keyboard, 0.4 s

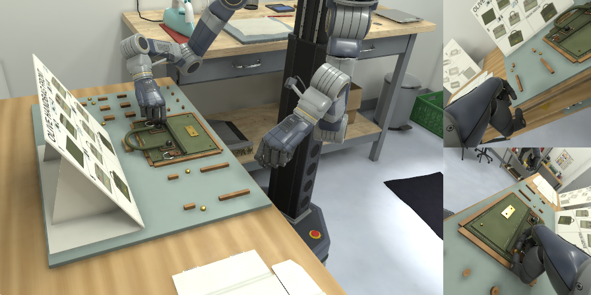R -176 621 1072, 0 100 -1, 50 -1 -87, 2, tips 19 34 106, 20 57 108, 7 45 63, -10 43 56, -22 42 51. L 151 567 791, 0 100 0, 88 1 48, 11, tips 18 -29 106, 17 -66 108, 6 -44 74, -9 -40 66, -21 -39 59. Base. Camera 640, 2 55 84, 100 -4 0

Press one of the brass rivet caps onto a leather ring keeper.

R> d1 w1 i1 z4 thumb 0 -16 6 index -3 16 8
